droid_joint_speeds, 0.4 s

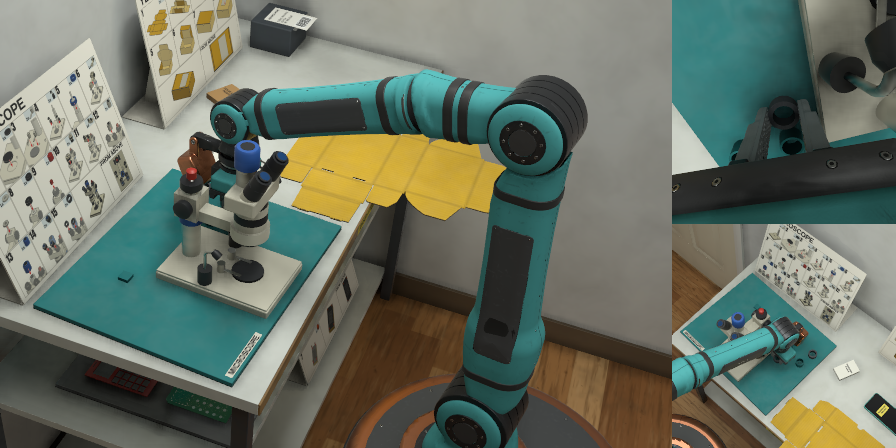R joints 20 -1 116 4 65 -7, 581 -181 35, 1 6 -100, 25 97 6, 31. Camera 249 1182 1158, 8 -78 -62, -98 -18 10

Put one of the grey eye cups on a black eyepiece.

[0.02, -0.08, -0.24, -0.01, 0.31, 0.00, 1.00]
